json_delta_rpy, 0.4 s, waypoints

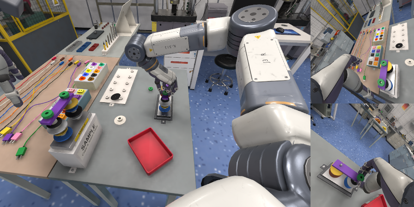R 482 -363 138, 0 1 -100, -63 -78 -1, 18, tips 14 31 124, 24 64 125, 6 64 125, -10 41 57, -21 41 52. L 523 64 328, 0 0 -100, -100 0 0, 96, tips 15 12 123, 21 -106 124, 4 -106 125, -13 -107 122, -28 -104 102. Base. Head -36 45. Camera 116 -47 538, 58 -42 -70, -58 -81 0

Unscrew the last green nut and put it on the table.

{"right": {"position": {"x": 0.4, "y": -1.1, "z": -0.4}, "rotation": {"roll": 0.1, "pitch": 0.1, "yaw": 54.8}, "grip": 0.03, "thumb": {"thumb_x": 2.9, "thumb_y": 16.4, "thumb_z": -5.3}, "index": {"index_x": -1.5, "index_y": -8.5, "index_z": -2.4}, "middle": {"middle_x": -0.1, "middle_y": -8.6, "middle_z": -3.2}, "ring": {"ring_x": -0.9, "ring_y": 1.6, "ring_z": -1.5}, "little": {"little_x": 0.0, "little_y": 0.8, "little_z": -1.7}}, "left": {"position": {"x": 0.4, "y": -0.6, "z": 0.0}}, "base": {"forward": -0.1, "left": 0.0, "turn_left": 0.0}, "head": {"pan": 0.3, "tilt": 0.0}}
